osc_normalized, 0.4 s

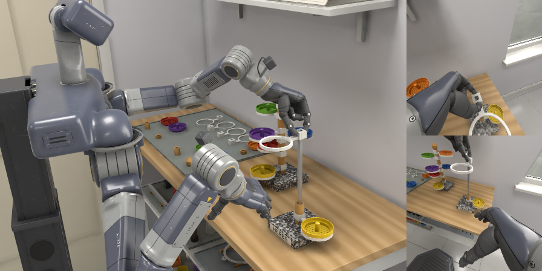R 322 -292 1072, -13 48 -87, 99 12 -8, 96, tips 15 -12 123, 21 106 124, 4 106 125, -13 107 122, -28 104 102. L 566 -146 1172, 7 -47 -88, -99 -14 0, 10, tips 16 -29 124, 15 -64 125, 7 -45 63, -10 -43 56, -22 -42 51. Base. Camera -9 -1158 1631, 27 89 -37, 94 -32 -7

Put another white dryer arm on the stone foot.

[0.000, 0.000, 0.000, 0.000, 0.000, 0.000, -1.00, 0.000, 0.000, 0.000, 0.000, 0.000, 0.000, 0.000, 0.000, 0.000, 0.000, 0.000, 0.000, 0.000, 0.000, 0.000, -0.003, 0.001, -0.428, 0.000, 0.000, 0.000, 1.00, 0.000, 0.000, 0.000, 0.000, 0.000, 0.000, 0.000, 0.000, 0.000, 0.000, 0.000, 0.000, 0.000, 0.000, 0.000, 0.000, 0.000, 0.000]
